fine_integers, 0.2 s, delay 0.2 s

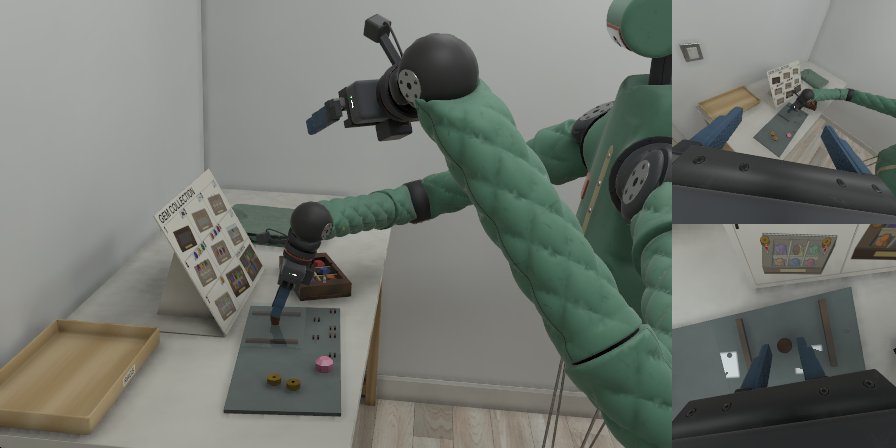R 771 -43 59, 33 4 -94, 12 -99 0, 36. L 572 468 568, 50 -76 -41, -83 -56 2, 110. Base. Camera 477 1511 758, 10 -95 -30, -99 -12 3
77131,-4308,5898,-30716,-1871,-5322,3582,57195,46779,56753,20169,-10509,12793,11000,0,0,0

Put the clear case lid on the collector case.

77077,-4336,4218,-30711,-1872,-5326,3582,57192,46787,56754,20166,-10513,12799,11000,5,2,1
